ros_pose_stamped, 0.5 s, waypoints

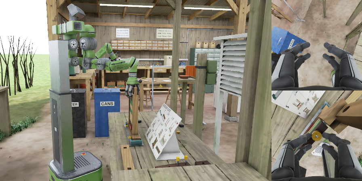R 206 -677 1029, 0 0 -100, -98 -20 0, 29, tips 18 -22 147, 18 23 147, -18 23 147, -18 -23 146. L 671 265 1208, 56 12 -82, -14 -96 -23, 37, tips 18 27 147, 18 -26 146, -18 -26 146, -18 26 146. Base. Camera -765 -1966 1364, 60 78 -18, 79 -61 1
right_pose: {position: {x: 0.2056, y: -0.6769, z: 1.0294}, orientation: {x: -0.776, y: 0.631, z: -0.001, w: 0.002}}
right_gripper: {position: 0.0293}
right_thumb: {thumb_x: 0.0181, thumb_y: -0.0225, thumb_z: 0.1467}
right_index: {index_x: 0.0184, index_y: 0.0228, index_z: 0.1469}
right_middle: {middle_x: -0.0184, middle_y: 0.0230, middle_z: 0.1467}
right_ring: {ring_x: -0.0184, ring_y: -0.0229, ring_z: 0.1464}
left_pose: {position: {x: 0.6707, y: 0.2649, z: 1.2083}, orientation: {x: -0.948, y: 0.102, z: -0.287, w: 0.093}}
left_gripper: {position: 0.0369}
left_thumb: {thumb_x: 0.0184, thumb_y: 0.0266, thumb_z: 0.1470}
left_index: {index_x: 0.0184, index_y: -0.0263, index_z: 0.1463}
left_middle: {middle_x: -0.0184, middle_y: -0.0262, middle_z: 0.1463}
left_ring: {ring_x: -0.0184, ring_y: 0.0262, ring_z: 0.1465}
base: {forward: 0.0000, left: 0.0000, turn_left: 0.000}

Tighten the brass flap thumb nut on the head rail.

right_pose: {position: {x: 0.2101, y: -0.6767, z: 1.0292}, orientation: {x: -0.685, y: 0.729, z: 0.001, w: -0.002}}
right_gripper: {position: 0.0055}
right_thumb: {thumb_x: 0.0180, thumb_y: -0.0006, thumb_z: 0.1381}
right_index: {index_x: 0.0184, index_y: -0.0083, index_z: 0.1337}
right_middle: {middle_x: -0.0184, middle_y: -0.0071, middle_z: 0.1345}
right_ring: {ring_x: -0.0184, ring_y: 0.0068, ring_z: 0.1344}
left_pose: {position: {x: 0.6704, y: 0.2649, z: 1.2085}, orientation: {x: -0.948, y: 0.102, z: -0.287, w: 0.092}}
left_gripper: {position: 0.0367}
left_thumb: {thumb_x: 0.0184, thumb_y: 0.0260, thumb_z: 0.1467}
left_index: {index_x: 0.0184, index_y: -0.0256, index_z: 0.1465}
left_middle: {middle_x: -0.0184, middle_y: -0.0257, middle_z: 0.1458}
left_ring: {ring_x: -0.0184, ring_y: 0.0264, ring_z: 0.1463}
base: {forward: 0.0000, left: -0.0003, turn_left: 0.000}
